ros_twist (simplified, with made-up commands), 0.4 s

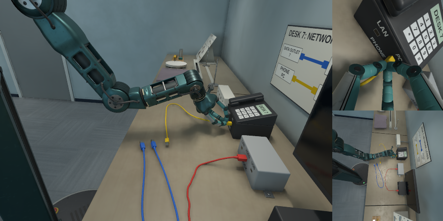R 598 -287 54, 56 -51 -66, -34 -86 38, 1, tips 0 -10 152, 4 2 151, -10 6 153. Base. Camera -4 -665 434, 55 70 -46, 80 -60 3

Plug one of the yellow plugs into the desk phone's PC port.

twist: {linear: {x: -0.023, y: 0.020, z: -0.001}, angular: {x: 0.00, y: 0.00, z: 0.00}}
gripper: {position: 0.000}
thumb: {thumb_x: 0.000, thumb_y: 0.000, thumb_z: 0.000}
index: {index_x: 0.000, index_y: 0.000, index_z: 0.000}
middle: {middle_x: 0.000, middle_y: 0.000, middle_z: 0.000}
cmd_vel: {linear: {x: 0.000, y: 0.000}, angular: {z: 0.000}}
